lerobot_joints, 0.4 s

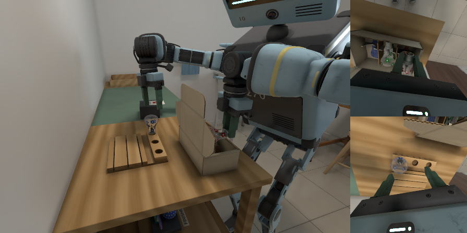R joints 130 43 -91 96 102 -91 46, 537 -209 168, -1 10 -100, -13 99 10, 82. L joints 123 24 -87 119 -87 92 -103, 396 51 121, 2 -1 -100, 30 95 -1, 25. Torso joints 367. Base. Camera 809 366 375, -51 -77 -38, -84 55 0
{"right_j1.pos": 130.4, "right_j2.pos": 42.6, "right_j3.pos": -91.4, "right_j4.pos": 95.5, "right_j5.pos": 101.9, "right_j6.pos": -90.9, "right_j7.pos": 45.7, "right_grip.pos": 74, "left_j1.pos": 122.7, "left_j2.pos": 24.4, "left_j3.pos": -87.0, "left_j4.pos": 118.7, "left_j5.pos": -86.8, "left_j6.pos": 91.8, "left_j7.pos": -102.9, "left_grip.pos": 23, "t1.pos": 366.9, "forward.pos": 0.0, "left.pos": 0.0, "turn_left.pos": 0.0}

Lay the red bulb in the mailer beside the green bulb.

{"right_j1.pos": 129.3, "right_j2.pos": 44.1, "right_j3.pos": -95.0, "right_j4.pos": 97.7, "right_j5.pos": 96.7, "right_j6.pos": -90.6, "right_j7.pos": 49.5, "right_grip.pos": 74, "left_j1.pos": 122.3, "left_j2.pos": 22.7, "left_j3.pos": -87.5, "left_j4.pos": 117.3, "left_j5.pos": -86.8, "left_j6.pos": 91.8, "left_j7.pos": -101.7, "left_grip.pos": 20, "t1.pos": 367.3, "forward.pos": 0.0, "left.pos": 0.0, "turn_left.pos": 0.0}
